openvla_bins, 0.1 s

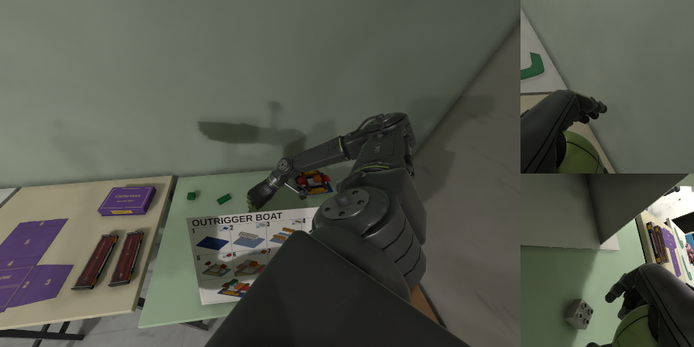R -15 134 740, -26 46 85, -70 51 -50, 36, tips 15 12 124, 15 81 126, 7 44 74, -10 40 66, -21 39 59. L -528 -16 200, 23 -39 89, 97 14 -19, 96, tips 15 12 123, 21 -106 124, 4 -106 125, -13 -107 122, -28 -104 102. Base. Head -50 46. Camera 690, 0 -69 -72

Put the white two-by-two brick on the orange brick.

126 137 133 128 128 128 83 128 132 128 128 124 128 128 128 128 128 128 128 128 128 128 128 128 128 128 128 128 255 128 128 128 128 128 128 128 128 128 128 128 128 128 128 128 128 128 128 128 128
